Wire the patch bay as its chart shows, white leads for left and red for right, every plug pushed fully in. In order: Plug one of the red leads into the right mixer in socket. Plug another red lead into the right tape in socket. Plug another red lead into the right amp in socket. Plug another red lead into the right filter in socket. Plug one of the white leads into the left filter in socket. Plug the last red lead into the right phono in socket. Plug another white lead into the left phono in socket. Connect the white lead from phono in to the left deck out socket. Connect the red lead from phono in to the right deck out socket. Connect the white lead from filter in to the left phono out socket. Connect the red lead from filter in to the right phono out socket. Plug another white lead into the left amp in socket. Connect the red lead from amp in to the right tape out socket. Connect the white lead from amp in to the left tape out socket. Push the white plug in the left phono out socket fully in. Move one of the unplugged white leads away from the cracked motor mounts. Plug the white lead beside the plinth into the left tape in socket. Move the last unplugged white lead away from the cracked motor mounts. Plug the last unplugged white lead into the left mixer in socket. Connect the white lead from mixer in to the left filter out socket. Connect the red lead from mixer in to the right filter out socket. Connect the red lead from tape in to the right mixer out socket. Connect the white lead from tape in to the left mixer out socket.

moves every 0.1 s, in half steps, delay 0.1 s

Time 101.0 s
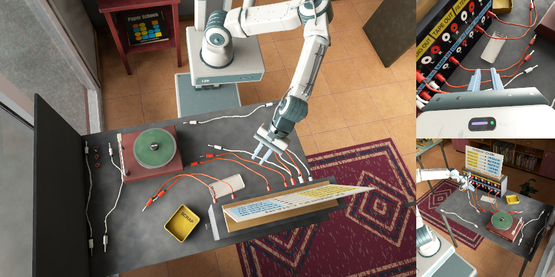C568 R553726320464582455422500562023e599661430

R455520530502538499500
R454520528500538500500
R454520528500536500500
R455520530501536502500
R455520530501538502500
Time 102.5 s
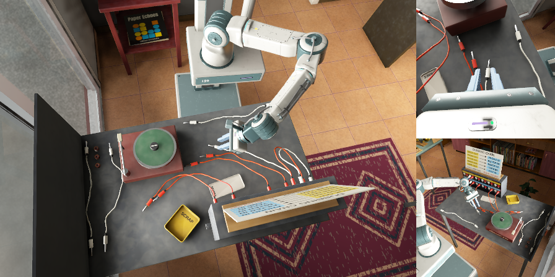C568 R522742341443582503506500600023e603686413

hold
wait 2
R496504501500506500500
R492510502500514500500
R487518504500520500500
R485524506500526500500
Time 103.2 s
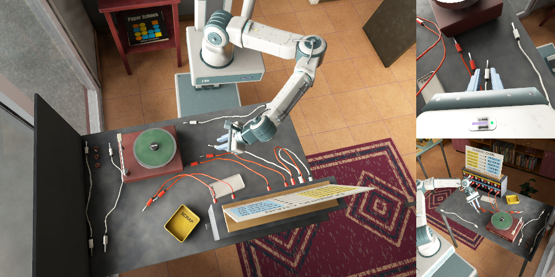C568 R521744341443582507512500599023e602688411

R487530506500524500500
R491534505500518500500
R497530503e496524487
R498524501e500522494
R500514500500500500500e502512499
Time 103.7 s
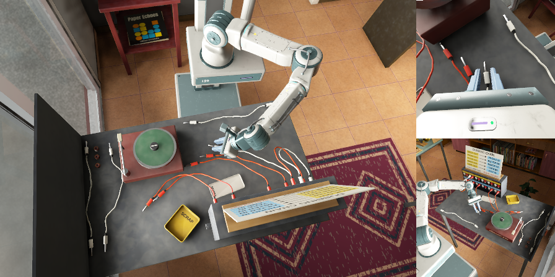C568 R518752343445582517529500596023e600694405

R500508500
hold
hold
R500506500500500500478
hold
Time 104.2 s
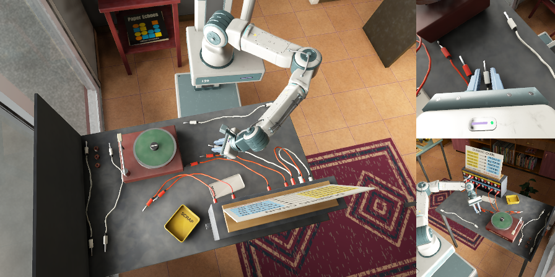C568 R518753343445582517529500596023e600696405

hold
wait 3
R500504500499500498510
R502502499499500498506
R509502495
R517504493500500500500
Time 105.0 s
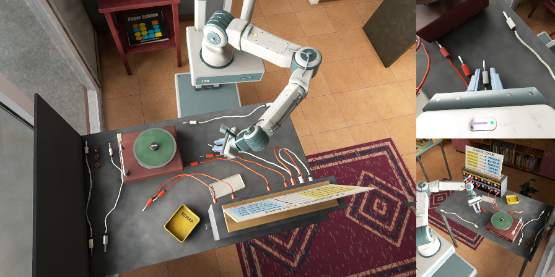C568 R518753343445582517530500595017e600696405

R517506493
hold
R509508495499498498483
R512508497
hold
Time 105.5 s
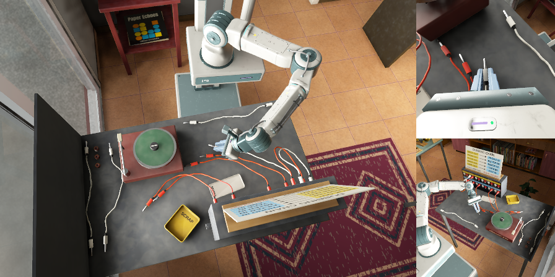C568 R520753342444581517530500595011e601696405

hold
hold
hold
R512488497499494496500
R517470495499486496500
R519458494499474498500
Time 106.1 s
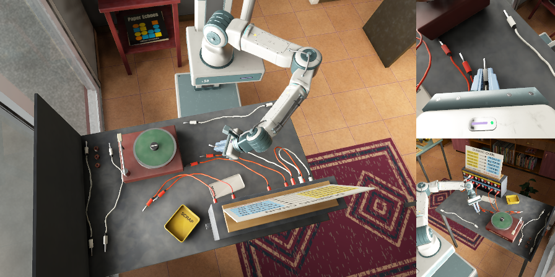C568 R521753342444582516528500596011e601696406

R527462492500466500500
R535466490500462500500
R540468488500462500500e518474547
R544470487500462500500
R550470485500462500500
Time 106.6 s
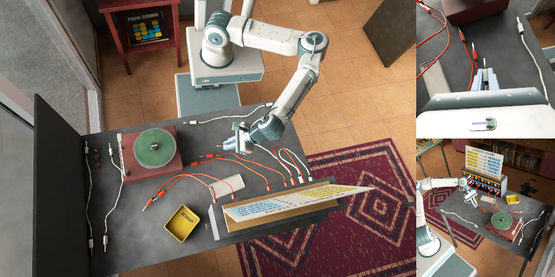C568 R529743339443582499498500600011e605686417

R552468485500462500500
R552470487500462500500
R554470486500462500500
R556468486500460500500
R558468483500460500500e499466540
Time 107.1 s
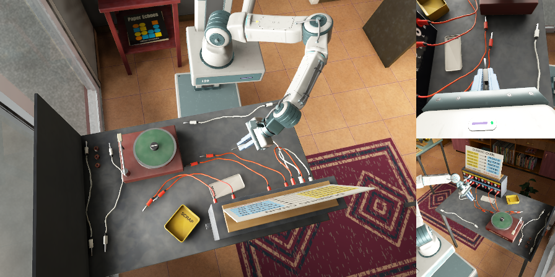C568 R543735336447582479464500593011e607677429

R558468485500462500500e496468537
R558468483500462500500e491464534
R558468483499462498500e488460531
R558470483499462498500
R560470484498460501500
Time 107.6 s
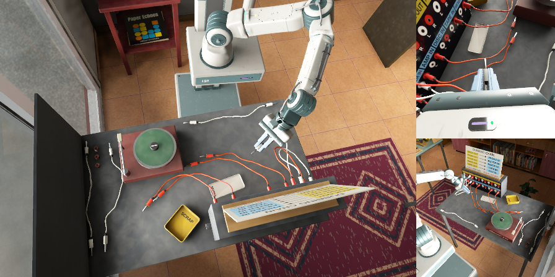C568 R558726331457582462433500574011e606668438

R560472484498460501500
R562474484500462500500
R559478483499462498500
R561482482499462498500
R562486484500462500500
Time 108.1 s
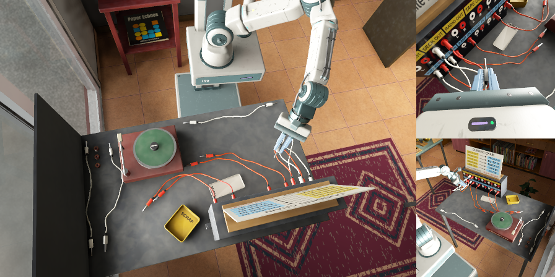C568 R574719327473582449411500546011e600657443

R562490484500460500500e476470495
R561494482499460498500
R561498482499462498500
R561504480500462500500
R560508478500462500500
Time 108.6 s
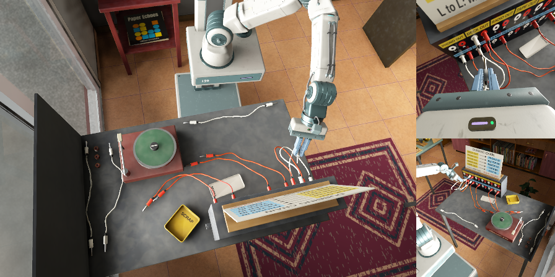C568 R591717322493582443401500512011e593648441

R555512474499462498500
R548514471499464498500
R534512467499474498500
R520512467500484500500
R508508479
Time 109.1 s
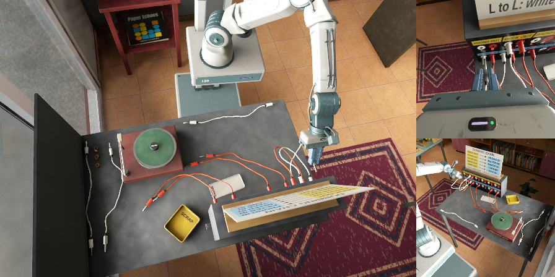C568 R604720315511582443402500480011e586645431

R502502493
hold
hold
hold
R502498487
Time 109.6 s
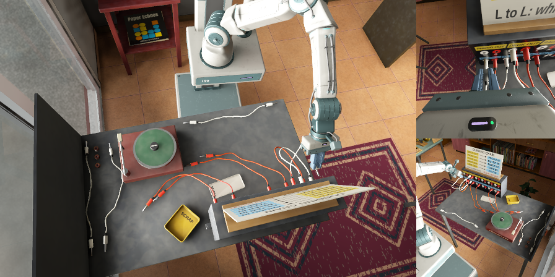C568 R605721312513582444403500477011e586646428

R507498475
R506500471
R506500477
hold
R501500496
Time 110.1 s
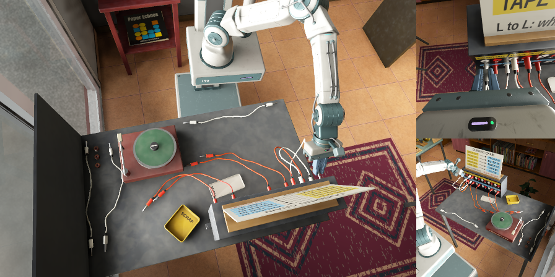C568 R607721306513582444403500477011e587649424

hold
hold
R502500493
R504500484e505514488
R505500480e506516484
R505500480e504512484
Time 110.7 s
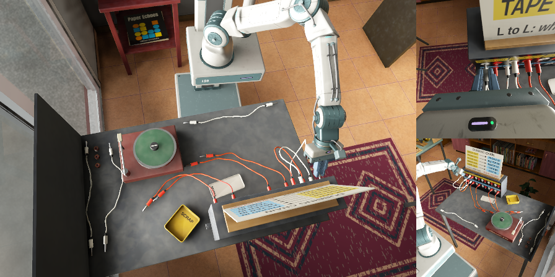C568 R607721304513582444403500477011e587650422

R504500486e501508489
R503500489499498498510e500504494
R504500493499498498506e499502496
Re499500498
R497500505
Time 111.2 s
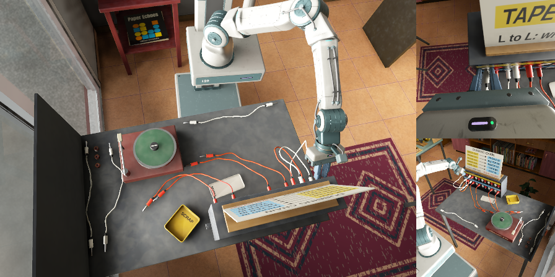C568 R608721302513582445403500477017e588652420

R496500509
R498500509
hold
hold
R500500500500500500483
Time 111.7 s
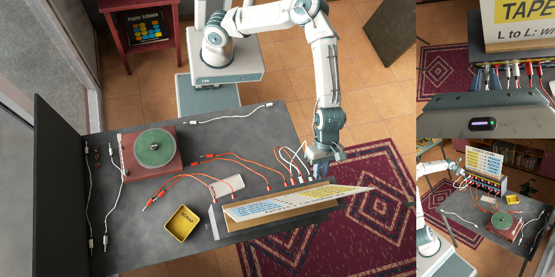C568 R607721304514582444403500477017e587651421

hold
hold
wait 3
R502500493
R504500486
R505500480
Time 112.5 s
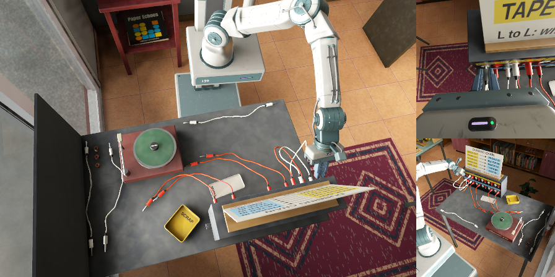C568 R607721304513582445403500477011e588651421

R507500475
hold
R506500484
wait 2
R507500481
R506500479
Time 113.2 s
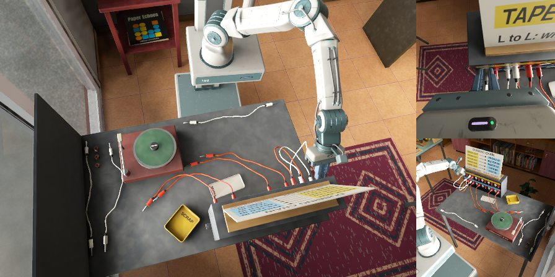C568 R607721302513583446403500477011e588653419

R506500479496500499500
hold
hold
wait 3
R503500489
R502500499496500499510
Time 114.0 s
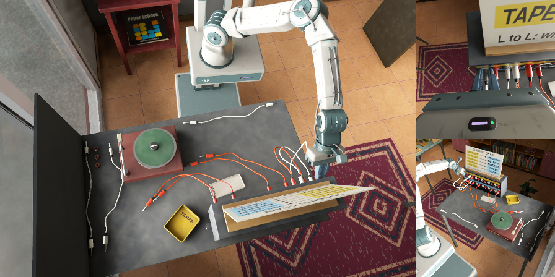C568 R607721302512583445403500477011e588653419

R500500500498500499508
R494498502
R491480511498504499500
R484466523498510499504
R465466531500522500500
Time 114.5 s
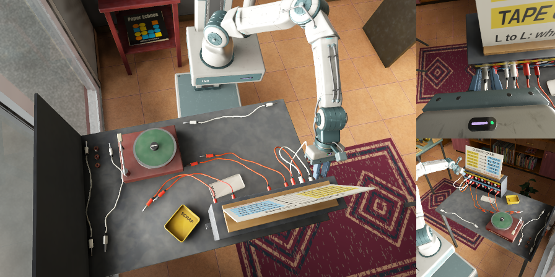C568 R606718304512582444402500479020e587651421

R442478530502532501500
R426492526500536500500
R417500522500538500500e519508528
R414508519501538502500e523518520
R416514518501538502500e523520514
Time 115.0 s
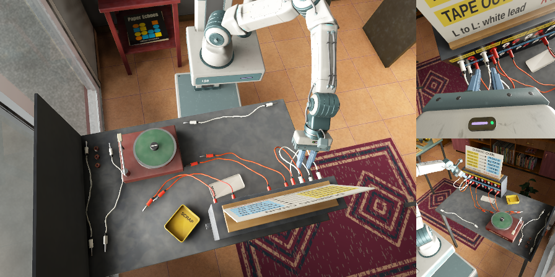C568 R589715311495582443400501509023e590649431

R416518518500538500500
R418520518500540500500
R420524519501538502500
R421526521501538502500
R421526521500538500500
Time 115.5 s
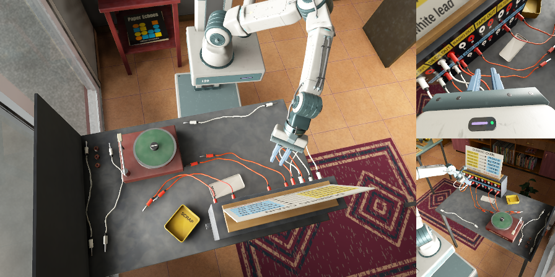C568 R567720317475582448410500543023e595654433

R423526521500538500500e521538486
R423526521501538502500
R423528521501538502500
R421530521500538500500
R419530522500538500500
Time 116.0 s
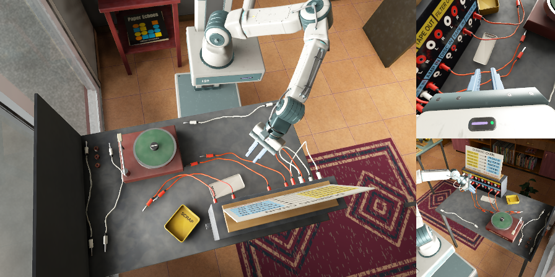C568 R547727322459582460430500571023e600663429

R421528523502538499500
R421528521502538499500e502538458
R419530522500538500500
R421530521501538502500
R425530522500538500500
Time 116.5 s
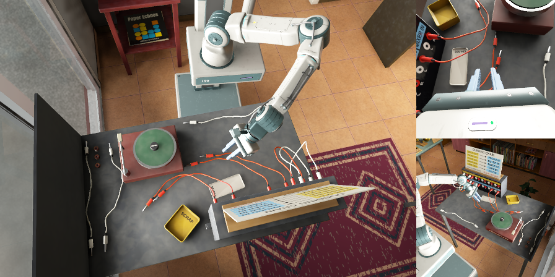C568 R525735328448582476459500591023e600672418

R432530518500536500500
R454530514500528500500
R475526507500518500500
R490516503500510500500
hold
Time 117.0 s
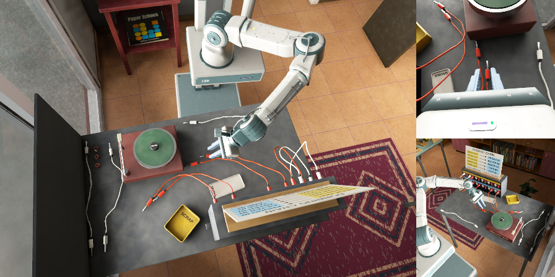C568 R513743332444582490484500599023e598680408

hold
hold
hold
R499522504500504500494
R499542504500508500500
R499546502e505534490
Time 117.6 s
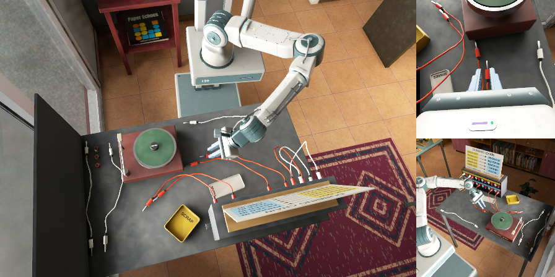C568 R513745332444582491486500599017e598682407

R499534502500502500500
R500520513
R499508519
R500506513
R499510502
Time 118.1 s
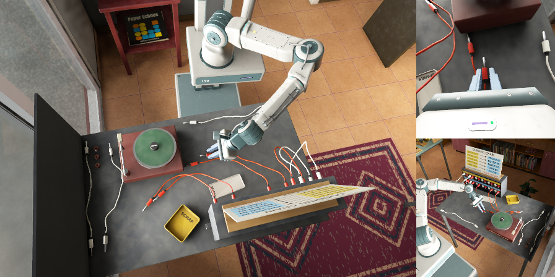C568 R512752335443582493488500599017e599686407

hold
R499506498
R499506498500500500483
hold
hold
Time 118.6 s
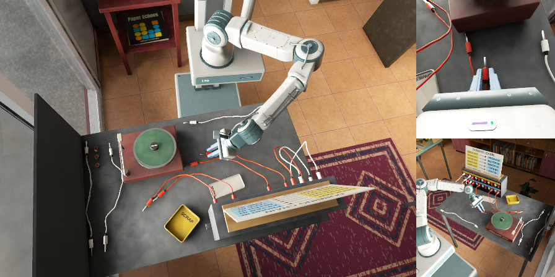C568 R512753335443582493488500599011e599687406

hold
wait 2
R505486496500494500500
R513466494500486500500
R531456491500474500500
R549460490500466500500
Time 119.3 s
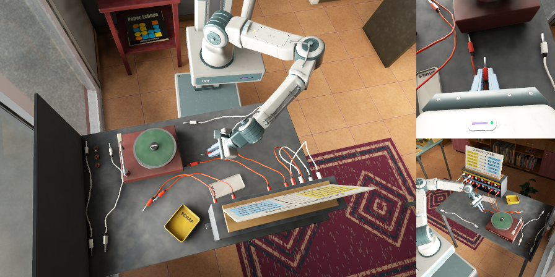C568 R513750334443582491484500599011e600684408

R563464488500462500500e514460554
R571466485500460500500
R575468484500460500500
R575468486500462500500
R573466487499462498500
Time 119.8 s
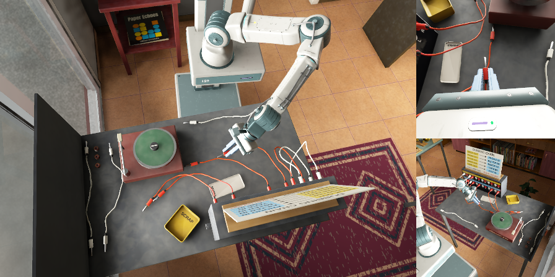C568 R532740331451582470448500585011e602670425

R573462487499460498500
R571460487500460500500e490456545
R572462489500460500500e489460541
R572462489500462500500e483456536
R572460489499462498500e475452530
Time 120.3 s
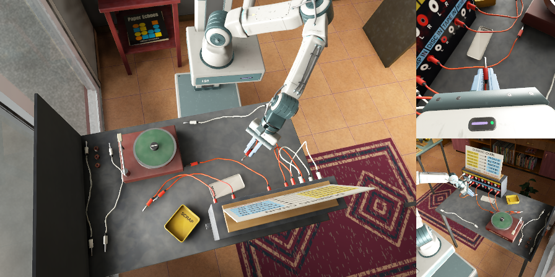C568 R550731328463582456423500564011e600660434

R571462487499460498500
R571464487500460500500
R571466487498460501500
R574468489499460498500
R573472487499462498500
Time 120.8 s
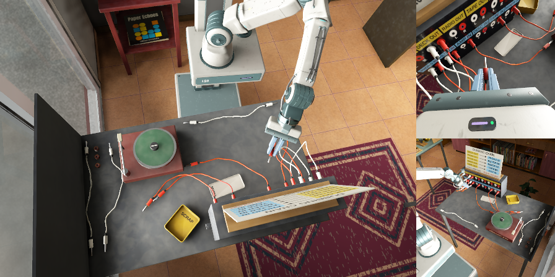C568 R569721324481582446405500532011e593648440

R572478483500462500500
R574490482500460500500
R573498479499460498500e474484474
R566510470499462498500e478492461
R560520464499466498500
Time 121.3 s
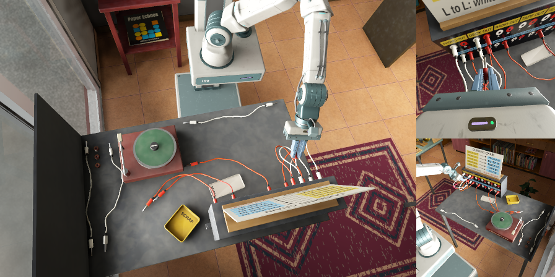C568 R588717320502582443400500497011e584641437

R541522461499476498500
R520516463500486500500
R508510477500494500500
R502504493
hold
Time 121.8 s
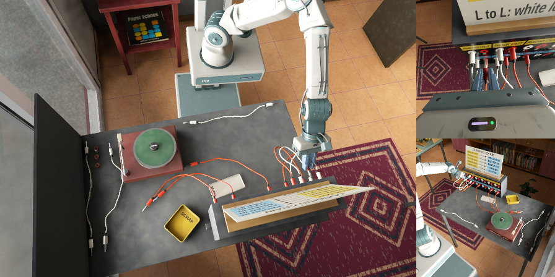C568 R598721311513582444403500477011e582643426

hold
hold
R503498489
R506498477500498500500
R507502473
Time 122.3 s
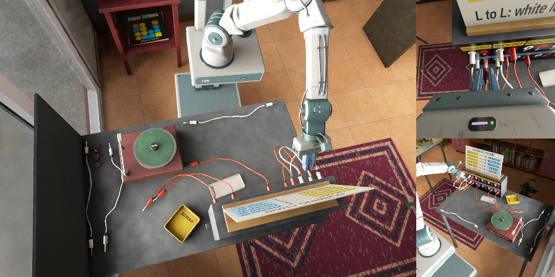C568 R598721309513582444403500477011e582644424

R504502478
R504500486
hold
hold
hold
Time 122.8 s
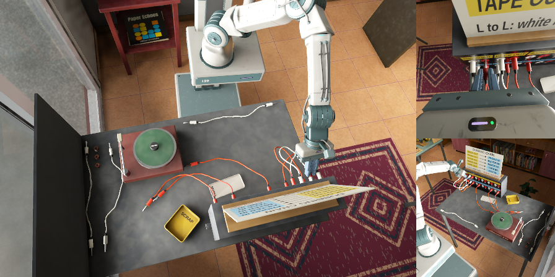C568 R599721305513582444403500477011e583646422

R502500491
R505500482
R507500475
R507500475
R507500473
R509500472
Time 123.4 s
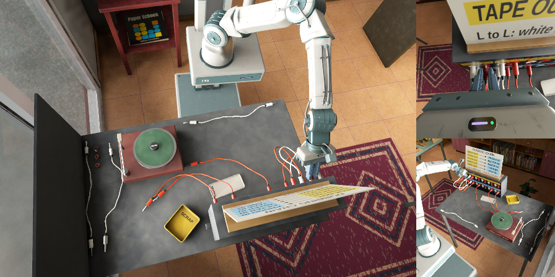C568 R600721301513582445403500477011e583649417

R506500479
hold
hold
hold
hold
hold
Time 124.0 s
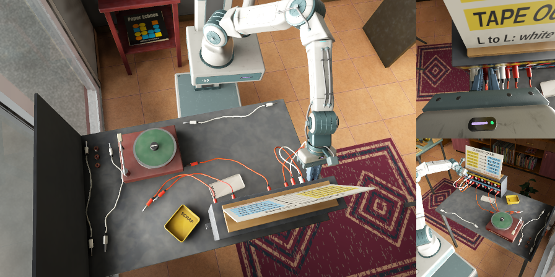C568 R600721301513583446403500477011e583650417

R504500491
R502500499495500497510
R501500502496500499508
hold
hold
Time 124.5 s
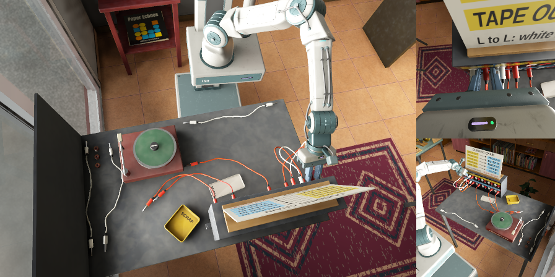C568 R600721301513582444403500477019e583649418

R499496502
R496482516499496498500e494486514
R493468531499490498504
R489468549500478500500
R485482563500468500500
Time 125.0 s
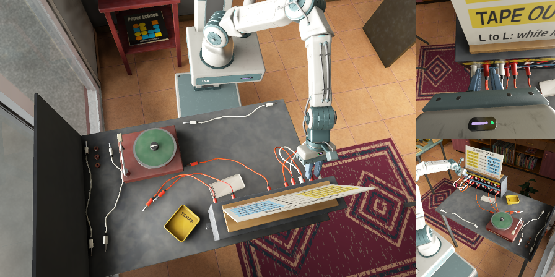C568 R599718304515582444404500474023e581645421

R483498570500464500500
R482508574500464500500
R483514576500462500500
R481516577500462500500
R480520575500462500500e439468514
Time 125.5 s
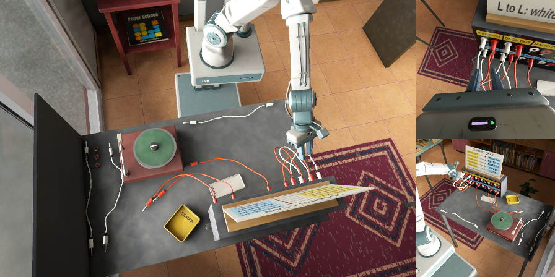C568 R595717323532581452417500445023e562629428

R482522574502462501500
R484522573502462501500
R482522574500462500500
R482524574500462500500
R482524572500462500500
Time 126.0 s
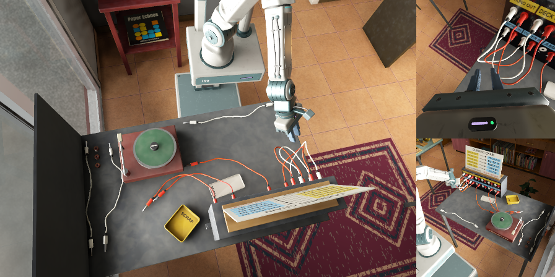C568 R591723343546582466441500420023e547622431

R482524572500462500500
R482524574500462500500
R482524574500462500500
R480524575501462502500
R478526575501462502500
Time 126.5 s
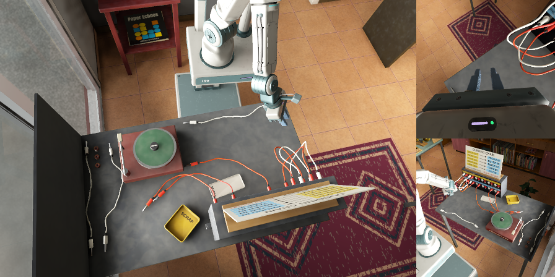C568 R586730362555582483472499404023e540620434

R481526577502462499500
R481526577502462499500
R481526577500462500500
R480526573500462500500e504502501
R481528564501464502500e511504495
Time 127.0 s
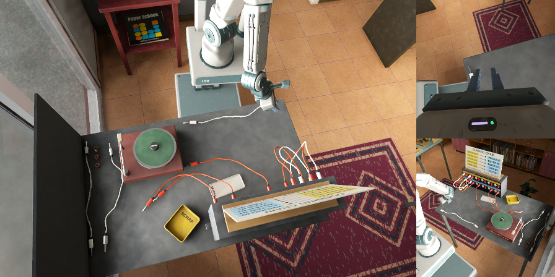C568 R581737383558582503506499400023e537619435

R488528545501472502500
R495524524502482499500
R496516509502490499500
hold
R500500500
